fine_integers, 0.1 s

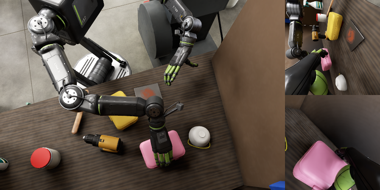R 651 -433 107, -3 -17 -99, 70 -70 10, 96, tips 15 -14 122, 21 112 120, 4 112 123, -12 111 120, -28 104 103. L 625 -101 145, 58 -38 -72, 57 82 3, 96, tips 15 36 106, 22 -130 107, 4 -130 108, -13 -131 105, -30 -123 86. Camera 618 -549 937, -15 34 -93, 92 39 0
65059,-43284,10650,27715,11355,-1323,9600,1473,-1428,12170,2117,11227,11988,415,11207,12297,-1210,11094,12041,-2831,10365,10267,62526,-10117,14523,7319,22703,-2526,9600,1522,3627,10607,2153,-12991,10656,438,-13005,10803,-1298,-13066,10456,-3001,-12306,8583

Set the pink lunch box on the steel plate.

64979,-42920,10830,27691,11415,-1318,9600,1018,421,12370,2107,10043,12378,464,10115,12425,-1151,9503,12401,-2831,10415,10242,62877,-9772,14532,7165,22750,-2450,9600,1478,3588,10653,2148,-12929,10694,439,-13054,10803,-1290,-13053,10491,-3064,-12494,8378
